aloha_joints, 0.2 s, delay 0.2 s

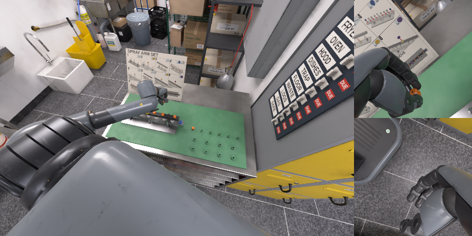R joints -37 12 -8 78 11 -55 -5, 13 -337 701, -78 0 -62, 62 1 -78, 32, tips 17 23 124, 26 71 125, 6 71 124, -15 71 121. L joints -8 58 -21 116 18 -56 54, 498 364 1018, 0 1 -100, -98 -21 0, 7, tips 17 -35 123, 25 -59 124, 6 -58 124, -14 -43 56. Torso joints 877. Base. Head 31 57. Camera 110 36 1618, 46 27 -84, 51 -86 0
[-0.143, 1.006, -0.365, 2.017, 0.314, -0.979, 0.939, 0.07, 0.017, -0.035, 0.123, 0.025, -0.059, 0.124, 0.006, -0.058, 0.124, -0.014, -0.043, 0.056, -0.654, 0.214, -0.147, 1.361, 0.194, -0.961, -0.090, 0.33, 0.017, 0.023, 0.124, 0.026, 0.071, 0.125, 0.006, 0.071, 0.124, -0.015, 0.071, 0.121, 0.877, 0.000, 0.000, 0.000, 0.533, 1.001]

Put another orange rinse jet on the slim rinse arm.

[-0.527, 1.155, -0.039, 2.149, 0.455, -0.850, 0.907, 0.00, 0.019, -0.052, 0.117, 0.024, -0.049, 0.121, 0.006, -0.050, 0.121, -0.013, -0.042, 0.057, -0.654, 0.214, -0.147, 1.361, 0.194, -0.961, -0.091, 0.32, 0.017, 0.023, 0.124, 0.026, 0.071, 0.124, 0.006, 0.070, 0.125, -0.015, 0.071, 0.121, 0.877, 0.000, 0.000, 0.000, 0.532, 1.000]
